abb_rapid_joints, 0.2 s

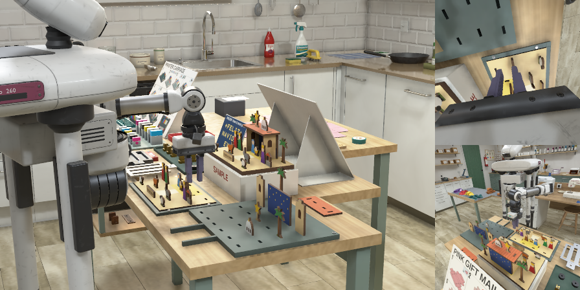R joints -86 102 81 114 75 94 75, 627 200 940, 0 0 -100, -97 25 0, 19. Torso joints 571. Base. Camera -355 -1253 1483, 57 78 -25, 81 -59 -1
MoveAbsJ [-86.1,102.0,80.5,114.2,75.0,93.6,74.9], vmax, fine, tool0;
g_MoveTo 19.4;
Set_torso [571.3];
Set_base [0.0,0.0,0.0];

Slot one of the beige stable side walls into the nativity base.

MoveAbsJ [-78.8,103.7,80.5,109.9,73.7,94.1,71.7], vmax, fine, tool0;
Set_base [0.1,-0.1,0.0];
